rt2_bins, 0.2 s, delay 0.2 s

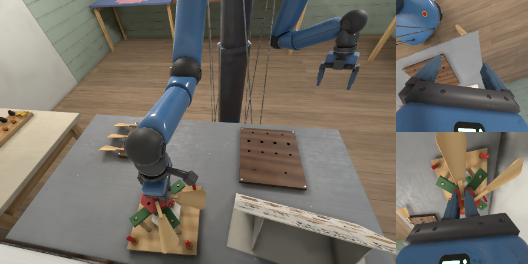R 610 -439 215, -1 -4 -100, 96 -27 0, 17. L 310 287 233, 19 6 -98, 73 66 18, 94. Base. Camera 845 -347 721, -65 6 -76, 19 98 -8

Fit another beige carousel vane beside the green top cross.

0 94 120 122 129 129 126 182 128 128 128 128 128 128 0 128 128 128
